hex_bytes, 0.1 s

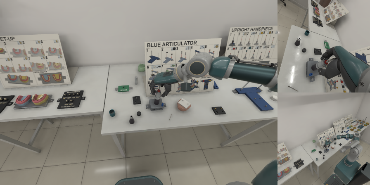R 97 409 351, -4 100 2, -90 -5 43, 29, tips 15 25 124, 24 69 126, 7 69 126, -10 40 66, -21 39 59. Base. Head -6 49. Camera 520, 0 75 66, 100 0 0

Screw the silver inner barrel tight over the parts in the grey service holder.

80080080080681F5FEB2A800800800800800800800800800800800800800800800800800800800800
